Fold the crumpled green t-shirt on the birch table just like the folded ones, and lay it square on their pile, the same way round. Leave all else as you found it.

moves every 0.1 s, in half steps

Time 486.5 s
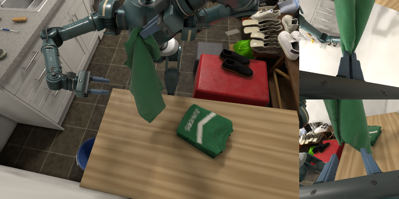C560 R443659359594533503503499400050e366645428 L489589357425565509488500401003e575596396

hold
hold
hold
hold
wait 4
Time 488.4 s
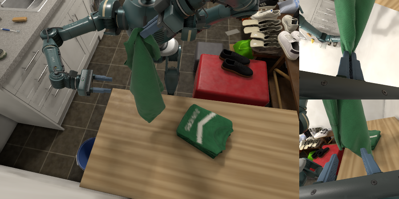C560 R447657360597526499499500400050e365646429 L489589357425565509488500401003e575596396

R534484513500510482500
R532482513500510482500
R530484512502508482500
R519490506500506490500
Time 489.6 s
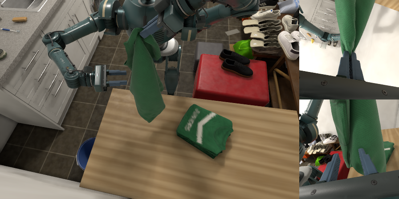C560 R466651365597518513513500401042e370647422 L489589357425565509488500401003e575595396

R545488507498476508500
R538496506499486506500
R527502506
R523504507
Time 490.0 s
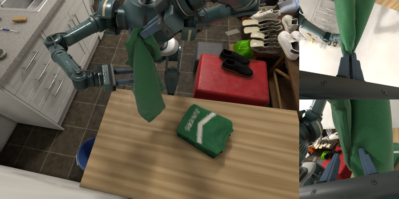C560 R473650366595522521522500402042e376644414 L489589357425565509488500401003e575595396

R523504507
R524506505
R524506505
R525506507
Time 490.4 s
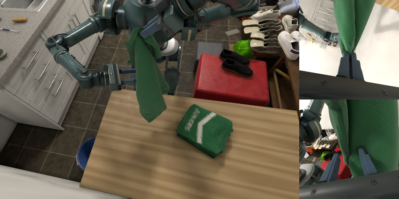C560 R479651367595522521522500402042e377645413 L489589357425565509488500401003e575595396

R523504507
R512502502
R504502501
hold
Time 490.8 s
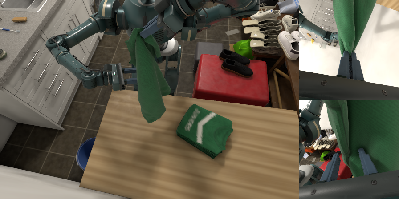C560 R481652368595522521522500402042e378645412 L489589357425565509488500401003e575595396

hold
hold
hold
hold
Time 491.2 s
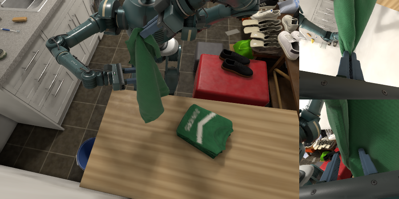C560 R481652368595522521522500402042e378645412 L489589357425565509488500401003e575595396

hold
hold
hold
hold
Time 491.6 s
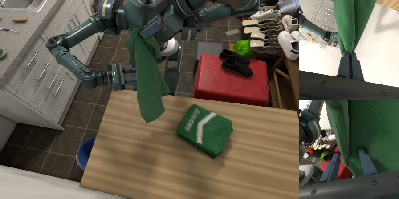C560 R481652368595522521522500402042e378645412 L489589357425565509488500401003e575595396

hold
hold
hold
hold
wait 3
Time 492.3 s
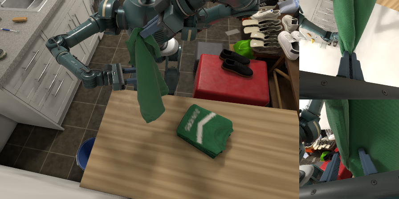C560 R481652368595522521522500402042e378645412 L489589357425565509488500401003e575595396

hold
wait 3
R491498502
R484496507
R480496508
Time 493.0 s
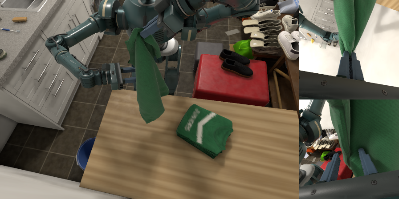C560 R479651369595522521521500402042e377645413 L489589357425565509488500401003e575595396

R482496509e489494512
R488498508e494492507
R494500507
R498500508
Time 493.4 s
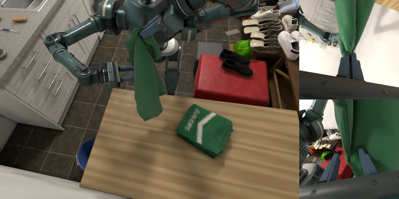C560 R477651370595522521521500402042e375644415 L489589357425565509488500401003e575596396

R500500508
R503500505
R505502503
R507502504
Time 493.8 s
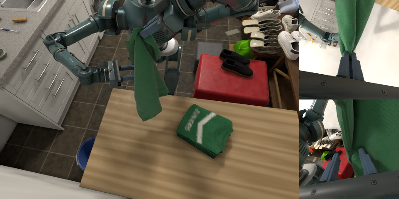C560 R477651371595522521522500402042e375644415 L489589357425565509488500401003e575596396

R507502504
R508502502
R510502502
R509502504
